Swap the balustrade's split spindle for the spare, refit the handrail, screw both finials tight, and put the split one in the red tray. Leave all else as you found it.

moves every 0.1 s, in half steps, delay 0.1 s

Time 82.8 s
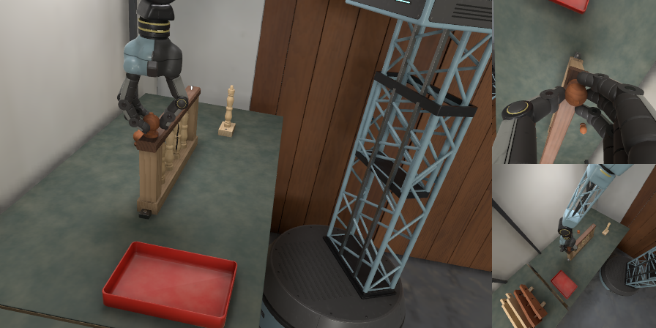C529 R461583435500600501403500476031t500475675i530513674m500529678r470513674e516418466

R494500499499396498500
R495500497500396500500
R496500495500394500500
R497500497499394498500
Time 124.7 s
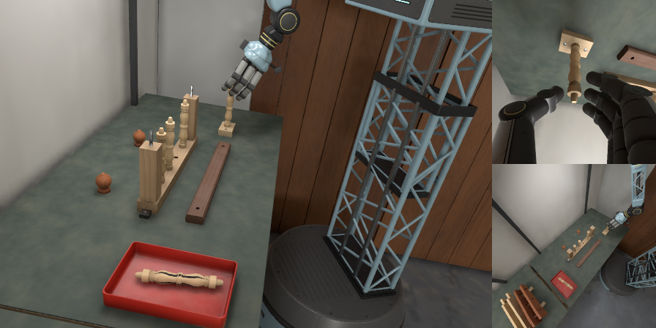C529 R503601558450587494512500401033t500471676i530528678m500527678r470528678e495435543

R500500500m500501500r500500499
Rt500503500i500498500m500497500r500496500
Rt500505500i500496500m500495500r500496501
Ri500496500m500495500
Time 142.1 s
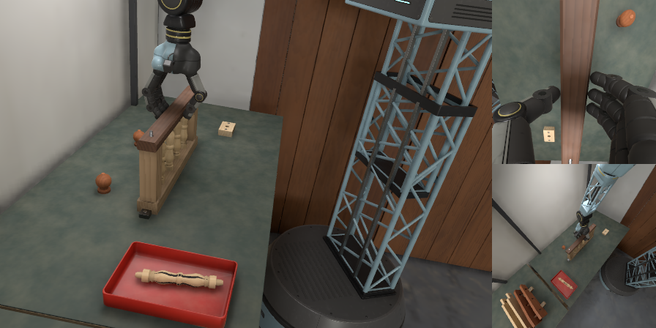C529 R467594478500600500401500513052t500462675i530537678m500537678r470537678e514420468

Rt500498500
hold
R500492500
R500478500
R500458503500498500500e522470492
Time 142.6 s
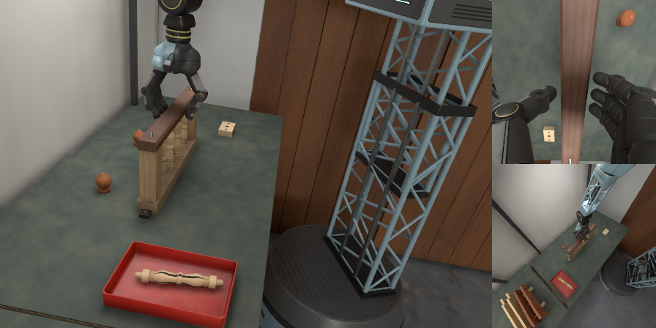C529 R466592478500600500401500513057t500459676i530539678m500539678r470539678e515418467

R495438507500496500500
R481438521500484500500t500501500
R460456546502464499500t500505500i500498500m500498500r500498500
R441476567502450499500t500501500i500500501m500500501r500500501
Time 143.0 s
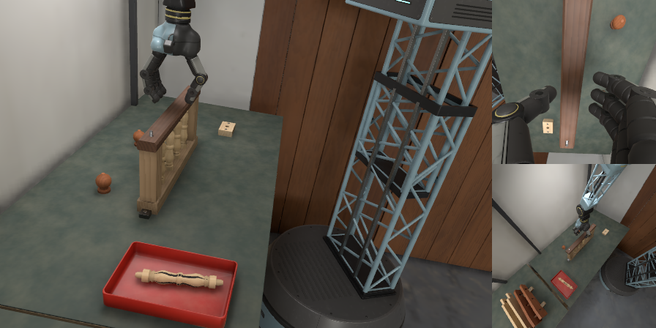C529 R464581481499600500400499503056t500459676i530539678m500539678r470539678e518410471

R434492573500444500500t500505499i500497500m500497500r500497500
R434498573499444498500t500501500i500499500m500499500r500499500
R434500573500444500500t500500501e462518570
R434508573500444500500t500500501i500499500m500499500r500499500
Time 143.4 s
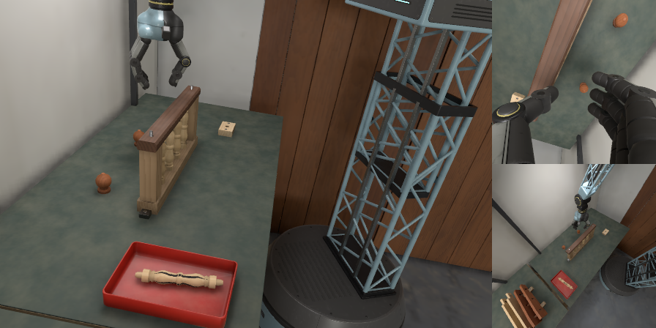C529 R449579497500600500408500462051t500462675i530537678m500537678r470537678e509413487

R437520571500444500500
R443544563500452500500
R457578549501464502500
R473604527501478502500i500499500m500499500r500499500
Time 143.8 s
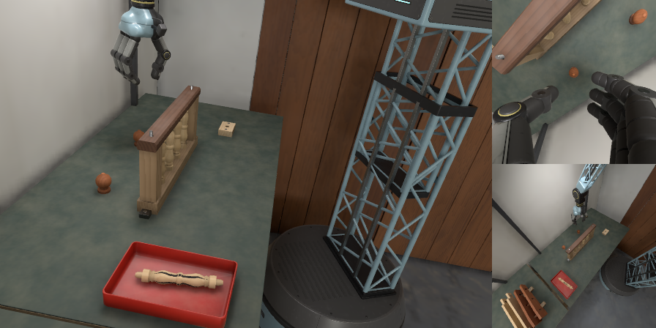C529 R436586511501600500429500429051t500462676i530536678m500536678r470536678e499425501

R488616510500490503500
R498610504
R503594500e477576501
R503570497
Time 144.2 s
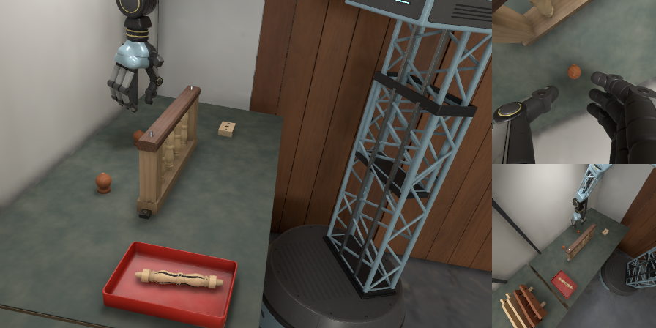C529 R433609514500600500435500424050t500462676i530536678m500536678r470536678e492444504

R502548496
R502528499500500500500
hold
hold
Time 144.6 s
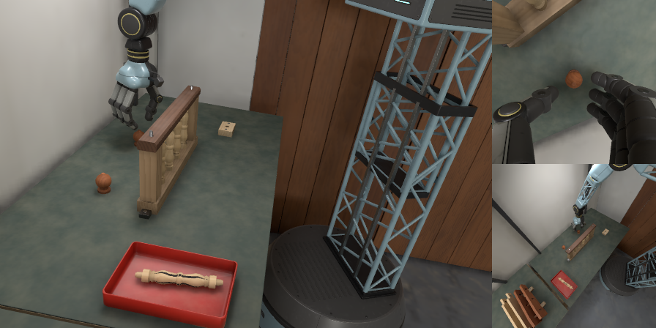C529 R433619514500600500435500424050t500462676i530536678m500536678r470536678e491450504

hold
hold
R502514499
R502528499t500501500i500499500m500499500r500499500
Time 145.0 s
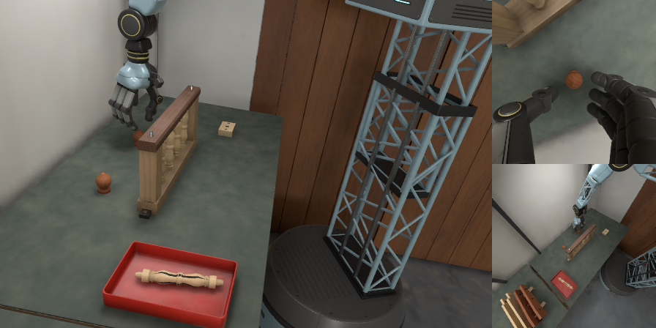C529 R434619514500600500435500424050t500462676i530536678m500536678r470536678e491450504

R502544499
R502552499r500499500
R503548500
R502534499t500502500i500498500m500499500r500498500
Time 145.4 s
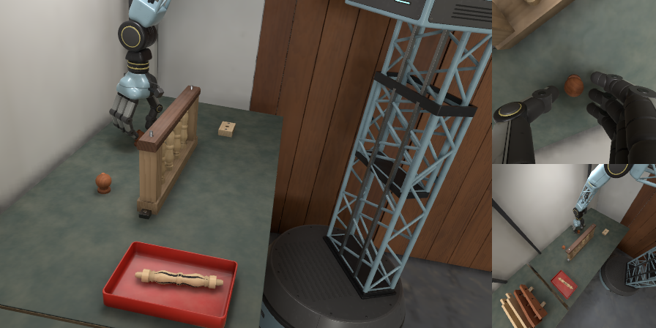C529 R434629514501600500435500424049t500463676i530535678m500535678r470535678e489460505

R501516502t500506500i500495500m500495500r500495500
R505506503t500509500i500492500m500492500r500492500
Rt500511500i500490500m500489500r500490500
R501498502t500506500i500495500m500495500r500495500
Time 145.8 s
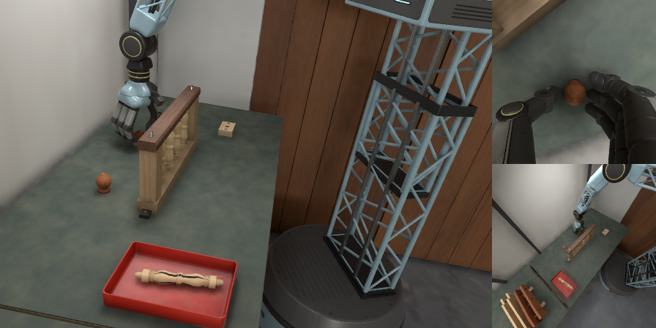C529 R434632514500600500435500424040t500467676i530530678m500531678r470530678e489462505

Rt500500499i500495500m500501500r500495500
Rt500507497i500498499m500495498r500498499
R500498500t500519493i500492497m500488496r500492497
R500486500500494500500t500529488i500488495m500482494r500487495
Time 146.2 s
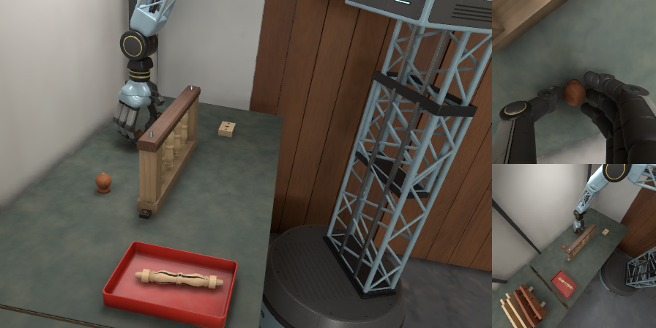C529 R434632514500600500435500424033t500472675i530523677m500529678r470523678e489461505

R500472500500488500500t500529488i500488496m500479494r500487496
R501450502500480500500t500524489i500491497m500474492
R500430500500474500500t500519492i500496499m500469491
R500408500500466500500t500515494i500499500m500473493r500499500
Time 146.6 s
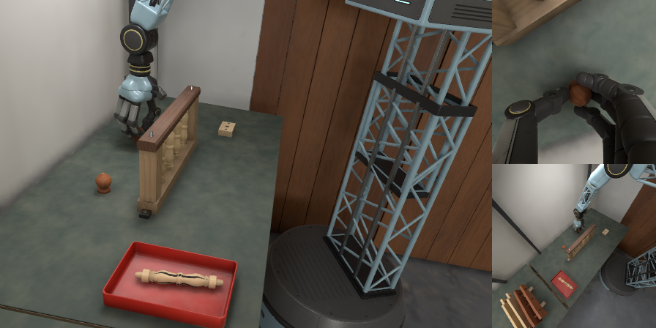C529 R435624514500600500444500417030t500482673i530510673m500536680r470510673e490452507

R500396500500458500500t500511497i500502502m500475494r500502502e522408511
R500388500500454500500t500509497i500504502m500477494r500504502
R500386500502454499500t500507498i500504502m500478495r500504502
R500386500500454497500t500505498i500504501m500480495r500505501
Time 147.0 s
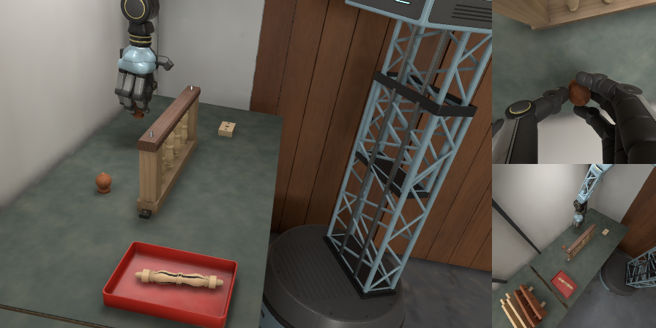C529 R435601514499600500473499404031t500481674i530512674m500535680r470512675e496431510

R503388500500454497500t500503499i500504501m500482495r500505501
R511394504502448499500t500503499i500504501m500483496r500504501
R522404505502440499500i500503501m500481495e540420529
R540426508500432497500t500509498i500500501m500481495r500499500e541428536
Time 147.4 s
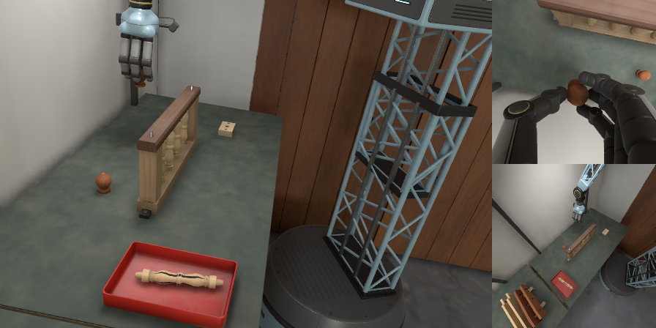C529 R437577515499600500511500401032t500476675i530517676m500532679r470517676e504412517

R559448511499428498500t500511497i500499500e537440545
R572474515499426498500t500512496m500482495e534452547
R581492516502426499500m500484496e528464547
R582504515502426499500t500510497m500485496e521472545
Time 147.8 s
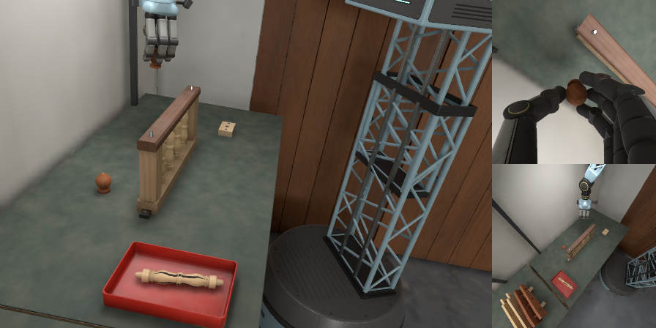C529 R450568517499600500562500421031t500476676i530516676m500531679r470516676e512400526

R580504514500430500500t500508497i500501500r500501500e520476540
R571506514499440498500t500508498m500486496e518482534
R559504511499450498500t500507498e515488527
R540502508502464499500m500483495e510490518
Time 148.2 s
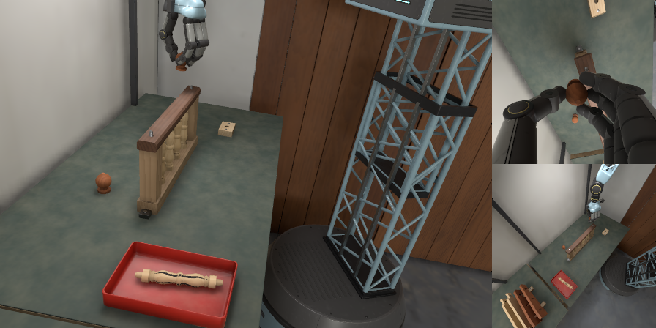C529 R465569520499600500590501457032t500476676i530517676m500531679r470516676e515396532

R527502504502476499500e505494512
R513502503e502498509
R504500502499498498500t500509497e501500504
hold
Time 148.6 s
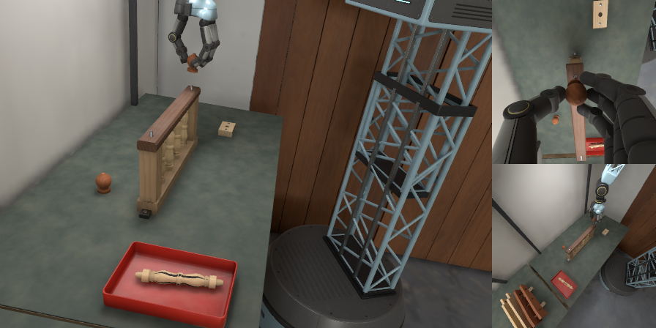C529 R472569521500600500597500476032t500475676i530517676m500530679r470517676e517395535

hold
R500510497
R500522497
R499534498
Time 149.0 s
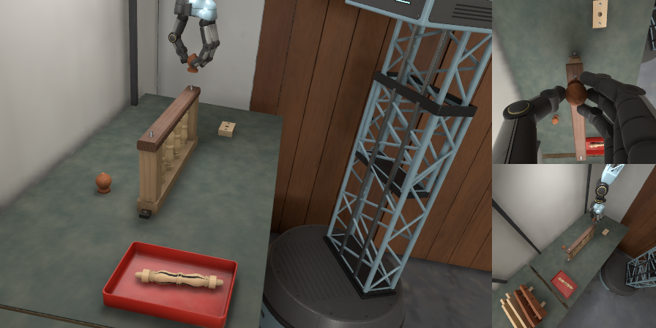C529 R472570521500600500597500475032t500475676i530517676m500530679r470517676e516396535

R499540498
R500536500
R500526500
R500516500
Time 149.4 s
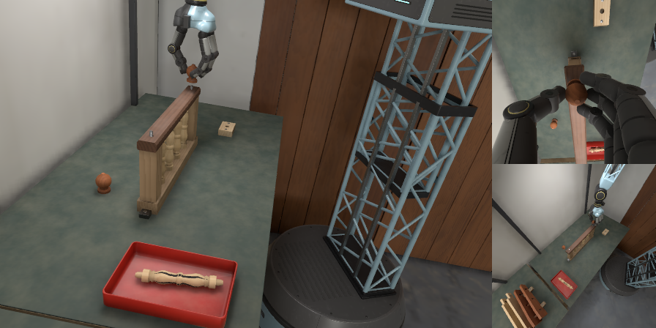C529 R471579521500600500597500475032t500475676i530517676m500530679r470517676e511402533

R502510499
R500506500501510502500
R500504500501522502500
R501504502500538500500
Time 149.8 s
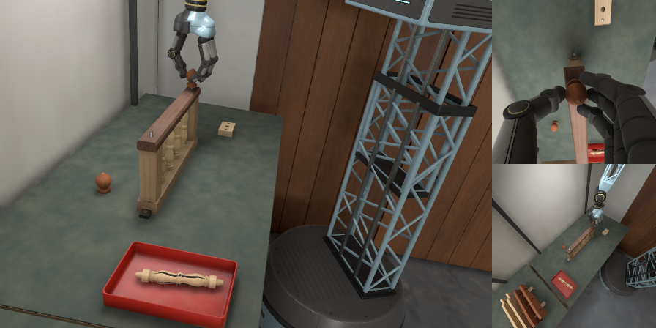C529 R471581521500600500595500470032t500475676i530517676m500530679r470517676e510404531

R500504503500552500500
R500502503500564500500
R501500502500568500500
R501500502500560500500
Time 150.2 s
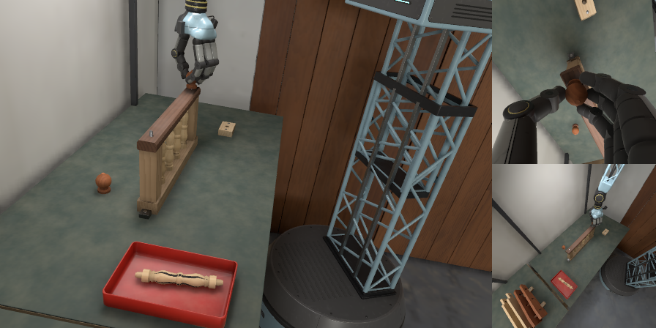C529 R472582521500600500579500439032t500475676i530517676m500530679r470517676e509404528

R500502500500548500500
R501502502500526500500
hold
R500498500500500500500
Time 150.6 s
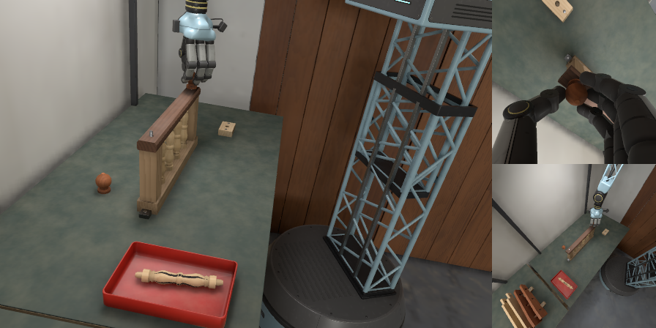C529 R472582521500600500553500415032t500475676i530517676m500530679r470517676e509404524

hold
R500500500
R500504500
R498508501500502500500
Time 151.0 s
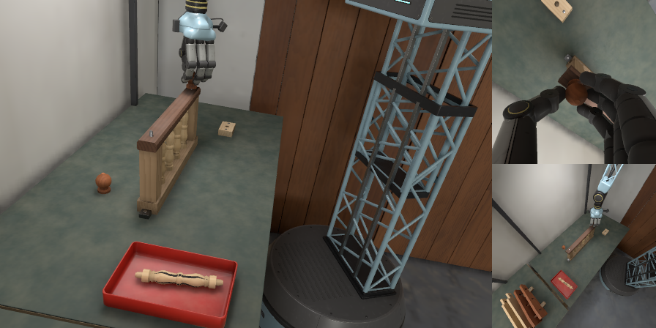C529 R472582521500600500553500415032t500475676i530517676m500530679r470517676e509404524

R498506501500508500500
R498502501500516500500
R500502500500530500500t500510497i500499500m500483495
R501502502501544502500r500499500
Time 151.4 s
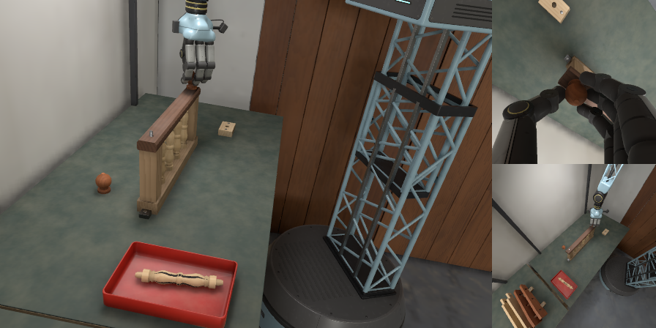C529 R472582521500600500548500412032t500475676i530517676m500530679r470517676e509404524

R501502502501568502500
R503502500500590500500m500484496e499502462
R503502500500600500500
R503502500500602500500
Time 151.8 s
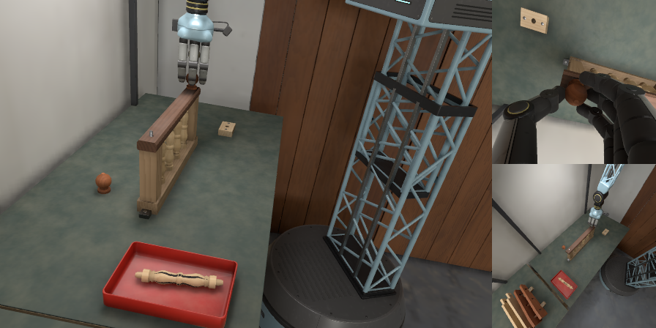C529 R472583521500600500491500400031t500475676i530517676m500530678r470516676e509404516

R503502500500604500500
R504502499500604500500t500509497i500501500m500486496r500501500
R503502497500602500500e502506449
R503502497500602500500m500485496
